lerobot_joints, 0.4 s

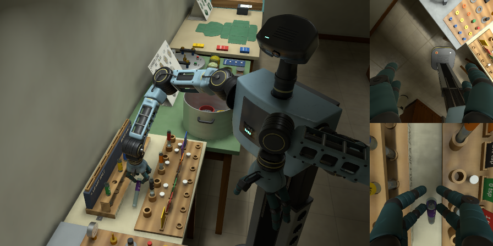R joints 48 72 -86 96 -112 70 78, 348 -423 92, -17 -16 -97, -68 73 0, 15, tips 19 -16 131, 19 16 131, -19 16 131, -19 -16 131. L joints 146 59 -114 121 -54 98 -32, 350 216 526, 0 0 -100, 0 -100 0, 112, tips 19 66 131, 19 -66 131, -19 -66 131, -19 66 131. Torso joints 869. Base. Camera 853 563 1189, -49 -64 -59, -81 59 2
{"right_j1.pos": 48.2, "right_j2.pos": 71.5, "right_j3.pos": -86.1, "right_j4.pos": 96.0, "right_j5.pos": -112.3, "right_j6.pos": 69.6, "right_j7.pos": 78.3, "right_grip.pos": 14, "right_thumb_x.pos": 18.7, "right_thumb_y.pos": -15.6, "right_thumb_z.pos": 131.1, "right_index_x.pos": 18.6, "right_index_y.pos": 16.0, "right_index_z.pos": 131.4, "right_middle_x.pos": -18.6, "right_middle_y.pos": 16.3, "right_middle_z.pos": 131.3, "right_ring_x.pos": -18.6, "right_ring_y.pos": -16.4, "right_ring_z.pos": 131.3, "left_j1.pos": 146.3, "left_j2.pos": 59.1, "left_j3.pos": -114.4, "left_j4.pos": 120.7, "left_j5.pos": -54.0, "left_j6.pos": 98.3, "left_j7.pos": -31.8, "left_grip.pos": 100, "left_thumb_x.pos": 18.6, "left_thumb_y.pos": 66.1, "left_thumb_z.pos": 131.0, "left_index_x.pos": 18.6, "left_index_y.pos": -66.1, "left_index_z.pos": 131.0, "left_middle_x.pos": -18.6, "left_middle_y.pos": -66.1, "left_middle_z.pos": 131.0, "left_ring_x.pos": -18.6, "left_ring_y.pos": 66.1, "left_ring_z.pos": 131.0, "t1.pos": 869.3, "forward.pos": 0.0, "left.pos": 0.0, "turn_left.pos": 0.0}

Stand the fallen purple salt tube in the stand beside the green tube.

{"right_j1.pos": 51.7, "right_j2.pos": 75.0, "right_j3.pos": -83.2, "right_j4.pos": 102.3, "right_j5.pos": -110.1, "right_j6.pos": 75.7, "right_j7.pos": 78.8, "right_grip.pos": 14, "right_thumb_x.pos": 18.7, "right_thumb_y.pos": -15.8, "right_thumb_z.pos": 131.2, "right_index_x.pos": 18.6, "right_index_y.pos": 15.4, "right_index_z.pos": 131.7, "right_middle_x.pos": -18.6, "right_middle_y.pos": 14.3, "right_middle_z.pos": 130.4, "right_ring_x.pos": -18.6, "right_ring_y.pos": -13.3, "right_ring_z.pos": 130.3, "left_j1.pos": 146.3, "left_j2.pos": 59.2, "left_j3.pos": -114.4, "left_j4.pos": 120.7, "left_j5.pos": -54.0, "left_j6.pos": 98.3, "left_j7.pos": -31.8, "left_grip.pos": 100, "left_thumb_x.pos": 18.6, "left_thumb_y.pos": 66.1, "left_thumb_z.pos": 131.0, "left_index_x.pos": 18.6, "left_index_y.pos": -66.1, "left_index_z.pos": 131.0, "left_middle_x.pos": -18.6, "left_middle_y.pos": -66.1, "left_middle_z.pos": 131.0, "left_ring_x.pos": -18.6, "left_ring_y.pos": 66.1, "left_ring_z.pos": 131.0, "t1.pos": 869.3, "forward.pos": -0.1, "left.pos": -0.1, "turn_left.pos": 0.0}
